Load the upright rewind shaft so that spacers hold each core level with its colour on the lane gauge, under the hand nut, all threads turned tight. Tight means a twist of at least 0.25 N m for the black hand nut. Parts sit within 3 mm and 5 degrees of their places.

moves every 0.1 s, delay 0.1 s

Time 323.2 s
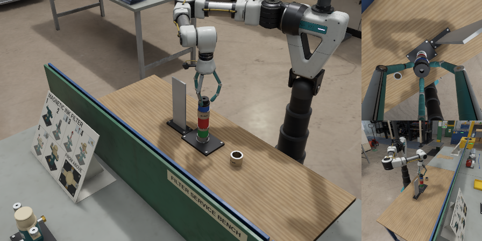C537 R524726590500600500534500594050t500469700i527515700m473516699e507655676

R502499500500425500500
R502498500500425500500
R502498500500425500500
R502499500500424500500
R501499500500424500500
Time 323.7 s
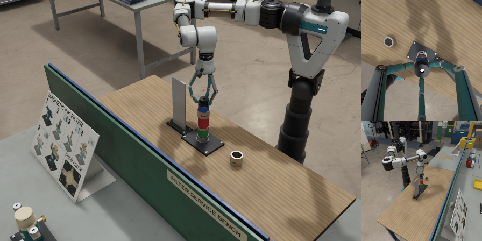C537 R524726590500600501431500572050t500469700i527515700m473516699e507656676

R501499500500425500500
R501499500500425500500
R502499500500425500500
R502498500500425500500
R502498500500425500500
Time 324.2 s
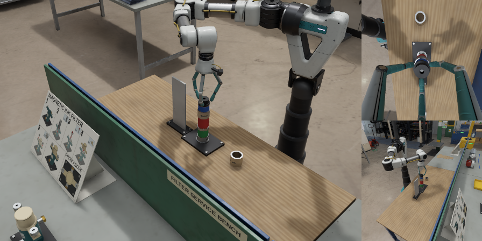C537 R524726590500600500405500469050t500469700i527515700m473516699e507657676

R502499501500425500500e501490504
R502499501500427500500
R501498500500447500500
R502499500500471500500
hold
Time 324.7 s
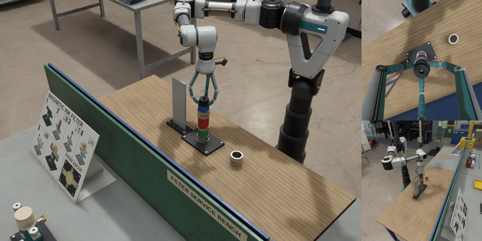C537 R524726590500600500479500402050t500469700i527515700m473516699e507655677

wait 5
R501499500
hold
hold
Rt500506500i495497500m504498500
R502499501500501500500
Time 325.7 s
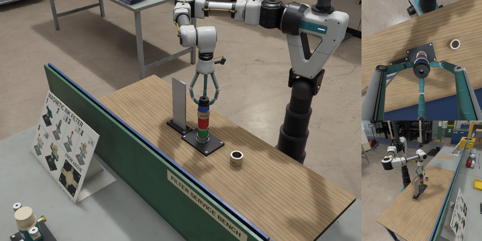C537 R524726590500600500488500401050t500469700i527515700m473516699e507655677

R502499501500502500500t500506500i495497500m504498500
R502499500500507500500t500504500i496498500m504498500
R502499500500527500500m504498500
R501499500500550500500t500507498i491496497m507496498
R501499500500567500500t500515495i480490493m518488494e500498503
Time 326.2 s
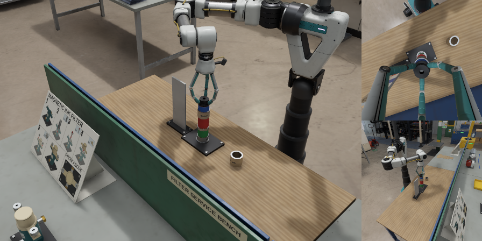C537 R524726590500600500471500404037t500476700i522512700m478514700e507655677

R501499500500573500500t500519493i474486490m523485491
R501499500500575500500
R501499500500575500500t500520493i472485489m525484490
R501499501500576500500t500524492i467482486m531481487
R502499501500576500500t500527490i463480484m534479485e501499503
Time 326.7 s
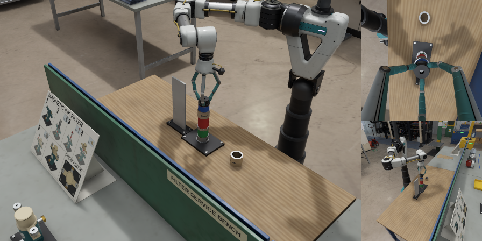C537 R524726590500600500402500480036t500478699i522512700m478514699e507655677

R502499501500576500500i463480483
R502499501500575500500
R502499501500575499500i463480484
R502499501500575499500t500527490i462480483m535478484
R502499501500576499500e501499504
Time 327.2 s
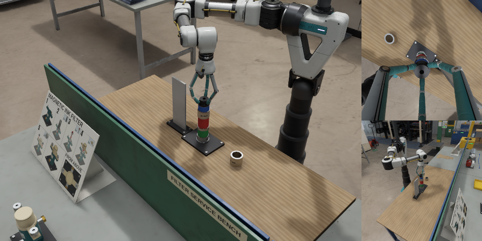C537 R523726590499600500439499580036t500479698i523511700m478514699e507655676

R503499501499576500500
R503499501499576500500
R503499501499575500500
R503499501500575500500
R503499500500575500500
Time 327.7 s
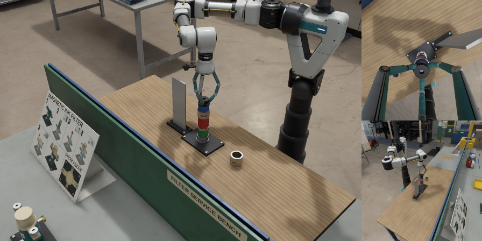C537 R523726590500600500545500589036t500478698i522512700m478514699e507655676

R503499500500576500500
R503499500499576501500e501497504
R503499500499576501500
R503499500500575501500
R503499499500575501500
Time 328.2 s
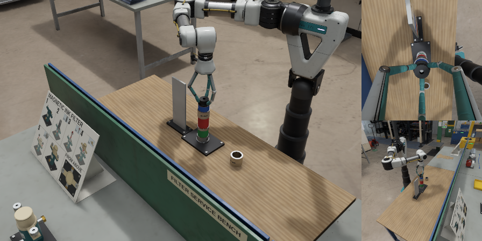C537 R523726590500600500600500498036t500478698i522512700m478514699e507655676

R503499499500575501500e500498503
R502499499500576501500
R502499499500572501500
R502499499500551500500t500528489i462479482m536478483
hold
